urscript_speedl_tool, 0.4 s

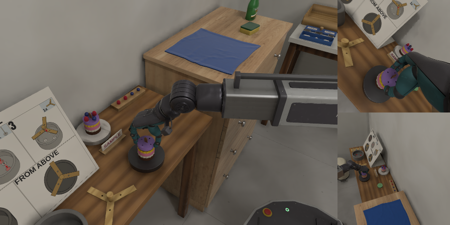R -54 608 564, 2 100 2, -94 1 34, 49, tips 15 13 122, 24 77 123, 7 78 123, -8 29 64, -17 31 56. Base. Camera 1495, 2 65 76, 100 -3 0

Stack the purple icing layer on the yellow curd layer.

speedl(in_tool([0.000, 0.000, 0.013, 0.00, 0.00, 0.00]), a=5)
rq_move(115)
set_thumb([0.000, -0.037, 0.007])
set_index([0.002, 0.022, 0.002])
set_middle([0.001, 0.027, 0.005])
set_ring([0.001, -0.001, 0.001])
set_little([0.000, 0.000, 0.000])
set_base([0.000, 0.000, 0.000])
